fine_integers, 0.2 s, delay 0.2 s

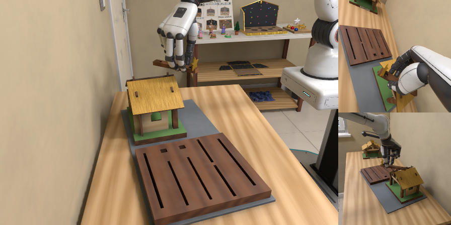R 682 127 239, -2 -8 -100, 68 73 -7, 19, tips 21 45 177, 34 85 178, 9 85 178, -15 61 79, -31 60 72. Base. Camera 833 994 533, -10 -87 -48, -99 13 -4
68231,12678,23933,11519,29088,-1321,1887,2065,4481,17678,3394,8452,17775,854,8544,17806,-1464,6110,7947,-3134,5960,7231,0,0,0

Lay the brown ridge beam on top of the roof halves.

71738,11818,25133,7058,30608,-964,389,2279,6066,17227,3270,7702,17525,811,7799,17515,-1498,6159,7908,-3070,5952,7232,-19,24,0
